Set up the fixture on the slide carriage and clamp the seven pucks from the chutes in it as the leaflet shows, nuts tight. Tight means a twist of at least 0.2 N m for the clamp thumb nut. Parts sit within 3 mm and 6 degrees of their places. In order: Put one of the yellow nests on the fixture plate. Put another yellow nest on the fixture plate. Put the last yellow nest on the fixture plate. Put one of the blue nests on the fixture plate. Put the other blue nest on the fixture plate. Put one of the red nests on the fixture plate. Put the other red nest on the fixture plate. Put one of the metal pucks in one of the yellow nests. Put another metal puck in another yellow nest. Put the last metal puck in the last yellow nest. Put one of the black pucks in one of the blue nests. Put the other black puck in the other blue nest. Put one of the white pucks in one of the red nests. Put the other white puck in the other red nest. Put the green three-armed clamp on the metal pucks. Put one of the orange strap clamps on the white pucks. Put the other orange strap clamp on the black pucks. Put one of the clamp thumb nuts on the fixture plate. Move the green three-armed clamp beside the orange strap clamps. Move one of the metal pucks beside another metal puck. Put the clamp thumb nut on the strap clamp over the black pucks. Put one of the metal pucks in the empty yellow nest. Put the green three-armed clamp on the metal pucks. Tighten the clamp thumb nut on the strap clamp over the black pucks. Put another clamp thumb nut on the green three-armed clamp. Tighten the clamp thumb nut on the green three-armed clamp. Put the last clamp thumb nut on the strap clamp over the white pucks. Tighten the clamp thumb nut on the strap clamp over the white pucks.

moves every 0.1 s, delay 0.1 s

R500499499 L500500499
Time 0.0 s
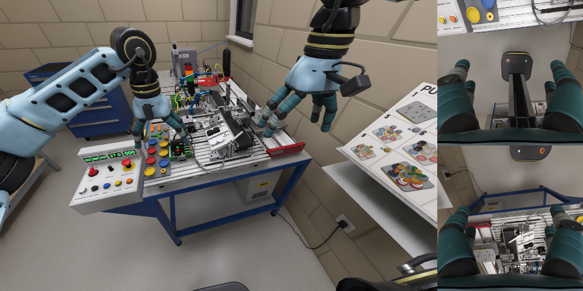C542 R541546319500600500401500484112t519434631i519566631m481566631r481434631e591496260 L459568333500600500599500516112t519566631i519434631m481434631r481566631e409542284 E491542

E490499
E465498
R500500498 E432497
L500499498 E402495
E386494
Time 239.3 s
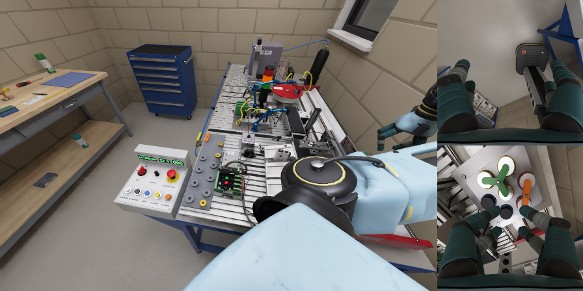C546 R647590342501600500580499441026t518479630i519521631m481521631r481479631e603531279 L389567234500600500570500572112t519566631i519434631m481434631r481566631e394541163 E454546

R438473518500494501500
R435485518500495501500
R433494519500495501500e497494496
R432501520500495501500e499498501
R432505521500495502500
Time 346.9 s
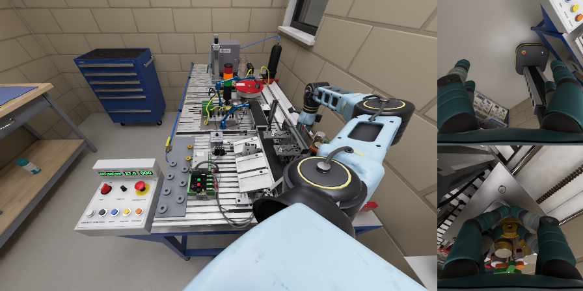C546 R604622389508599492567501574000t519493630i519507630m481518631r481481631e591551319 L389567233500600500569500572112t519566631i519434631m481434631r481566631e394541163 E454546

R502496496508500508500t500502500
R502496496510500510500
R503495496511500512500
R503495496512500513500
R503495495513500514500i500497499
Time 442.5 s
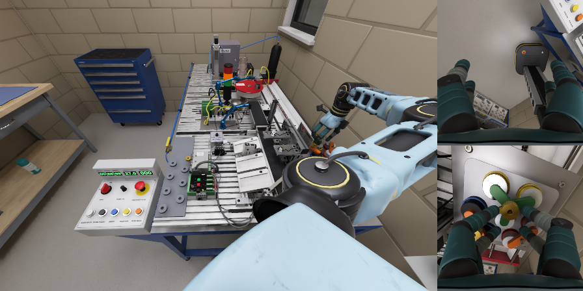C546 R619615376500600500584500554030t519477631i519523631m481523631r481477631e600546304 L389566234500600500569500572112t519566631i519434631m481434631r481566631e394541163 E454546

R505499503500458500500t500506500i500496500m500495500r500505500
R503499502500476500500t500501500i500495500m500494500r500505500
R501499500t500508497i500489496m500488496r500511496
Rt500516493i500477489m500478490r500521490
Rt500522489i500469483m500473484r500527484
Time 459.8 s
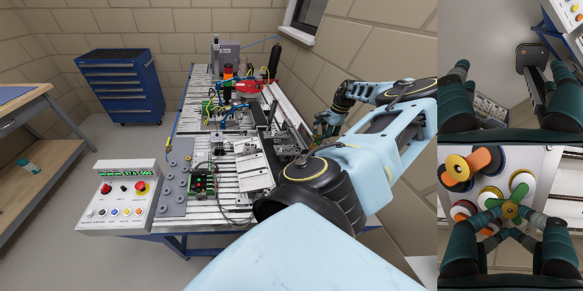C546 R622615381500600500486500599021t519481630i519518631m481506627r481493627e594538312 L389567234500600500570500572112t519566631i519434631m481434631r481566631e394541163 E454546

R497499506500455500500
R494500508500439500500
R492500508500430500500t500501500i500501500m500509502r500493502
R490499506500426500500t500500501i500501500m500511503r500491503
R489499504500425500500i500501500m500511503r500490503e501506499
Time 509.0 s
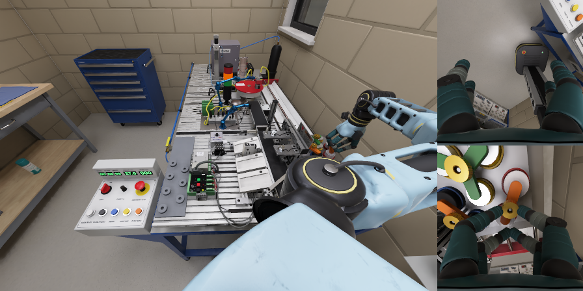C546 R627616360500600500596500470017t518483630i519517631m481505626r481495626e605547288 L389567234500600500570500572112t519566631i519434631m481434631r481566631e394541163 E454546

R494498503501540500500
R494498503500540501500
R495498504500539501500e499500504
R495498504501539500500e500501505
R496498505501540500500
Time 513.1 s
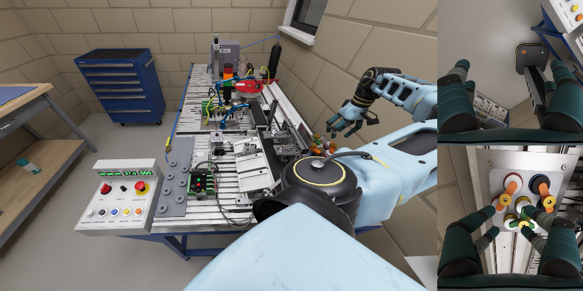C546 R624597368500600500400500491055t519464631i519535632m481533631r481466631e602537294 L389567234500600500570500572112t519566631i519434631m481434631r481566631e394541163 E454546

R472456482
R476466484r500496500
R481475488
R489486492m500501500
hold
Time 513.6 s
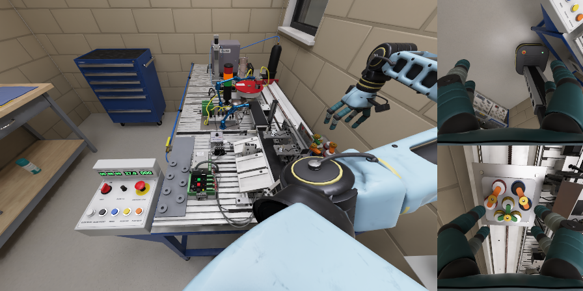C546 R615583363501600501400501491069t519457631i519542631m481542631r481458631e602531287 L389567234500600500570500572112t519566631i519434631m481434631r481566631e394541163 E454546

hold
R499499499
hold
hold
hold
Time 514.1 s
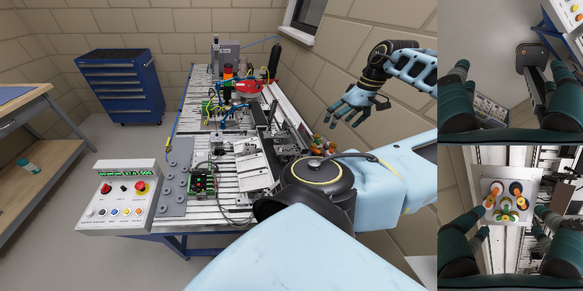C546 R614583362500600500400500491069t519457631i519542631m481542631r481458631e602531287 L389567234500600500570500572112t519566631i519434631m481434631r481566631e394541163 E454546

hold
hold
hold
hold
hold
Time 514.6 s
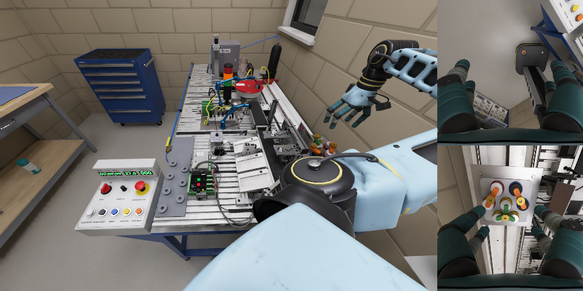C546 R614583362500600500400500491069t519457631i519542631m481542631r481458631e602531287 L389567234500600500569500572112t519566631i519434631m481434631r481566631e394541163 E454546

done
